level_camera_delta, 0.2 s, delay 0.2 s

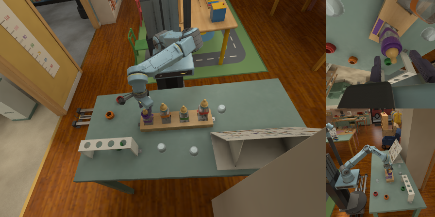R -199 653 467, -14 98 -12, 68 1 -73, 59. Base. Camera 806, -11 82 56, 99 13 0

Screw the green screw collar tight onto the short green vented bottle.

R481466482502431508500 B500500500
